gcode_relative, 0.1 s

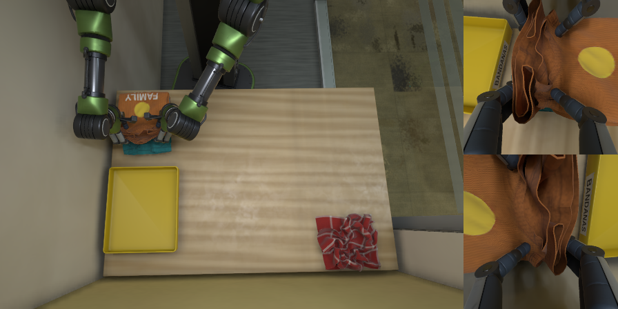R 485 -159 92, 7 7 -100, 95 29 9, 31, tips 0 -25 146, 12 23 147, -12 23 147. L 451 -44 92, 23 -47 -85, -95 -30 -9, 30, tips 0 24 146, 12 -22 147, -12 -23 146. Base. Camera 701 268 1093, -22 -4 -97, -23 97 1

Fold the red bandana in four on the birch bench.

T1 G91 G1 X0.8 Y0.5 Z1.0 A0.1 B-0.3 C0.0 S38.2
T1 M100 (thumb) 0.0 -1.4 0.2
T1 M100 (index) 0.0 1.4 0.2
T1 M100 (middle) 0.0 1.6 0.1
T2 G91 G1 X0.8 Y0.6 Z1.1 A0.1 B-0.5 C0.0 S37.4
T2 M100 (thumb) 0.0 1.3 -0.1
T2 M100 (index) 0.0 -1.4 -0.1
T2 M100 (middle) 0.0 -1.0 -0.1
